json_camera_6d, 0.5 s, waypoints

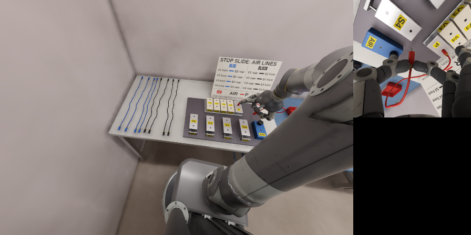R 476 -34 698, 11 36 93, -46 -81 37, 5, tips 0 -16 159, 30 95 176, 0 12 161, -30 94 176. Base. Head 13 57. Camera 1547, 0 -54 -84
{"arm": {"position": [0.476, -0.034, 0.698], "rotation": [-0.880, 0.468, -0.083, -0.464, -0.805, 0.370], "gripper": 0.005, "thumb": [0.000, -0.016, 0.159], "index": [0.030, 0.095, 0.176], "middle": [0.000, 0.012, 0.161], "ring": [-0.030, 0.094, 0.176]}, "base": [0.000, 0.000, 0.000], "head": [0.220, 0.997]}

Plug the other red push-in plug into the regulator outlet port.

{"arm": {"position": [0.544, 0.038, 0.695], "rotation": [-0.788, 0.601, 0.134, -0.525, -0.769, 0.364], "gripper": 0.000, "thumb": [0.000, 0.002, 0.146], "index": [0.030, 0.095, 0.176], "middle": [0.000, -0.016, 0.141], "ring": [-0.030, 0.094, 0.176]}, "base": [0.000, 0.000, 0.000], "head": [0.219, 0.997]}
